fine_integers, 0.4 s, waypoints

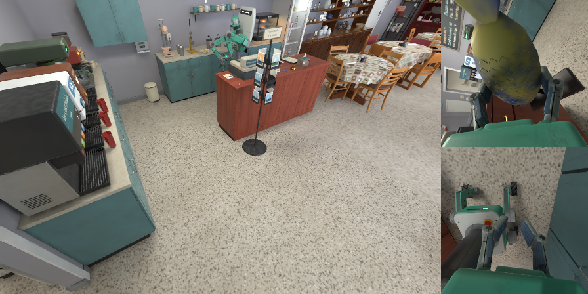R 221 -196 621, 0 0 -100, -26 -96 0, 28. L 472 169 983, 97 0 -23, -18 -62 -76, 83. Base. Camera 2104 3051 2044, -36 -64 -68, -87 49 -1
22136,-19639,62086,31107,-4175,-2,2799,47159,16876,98282,-19000,9205,-15124,8270,0,0,0

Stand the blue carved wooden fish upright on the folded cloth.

22097,-19648,62097,31106,-4174,6,2801,47109,16886,98324,-18990,9207,-15126,7301,12986,-94,0
